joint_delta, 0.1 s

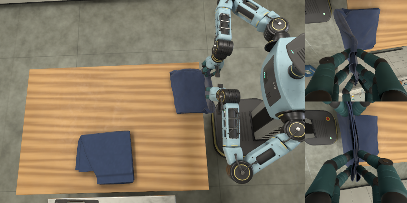R joints 84 51 -74 135 86 -94 82, 366 -118 1050, 17 9 -98, 99 -1 17, 1, tips 18 -7 132, 19 10 131, -19 8 132, -19 -10 133. L joints 81 38 -76 131 78 -78 -91, 363 -7 1050, 19 -40 -90, 98 -1 21, 1, tips 18 5 132, 19 -12 133, -19 -12 133, -19 6 131. Torso joints 733. Base. Camera 601 453 2420, 4 -30 -95, -100 3 -5

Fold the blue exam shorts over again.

R501501501503501499503499t500520490i500473485m500473484r500530483 L501500501503500499503499t500481490i500530483m500531483r500476486 B543504501
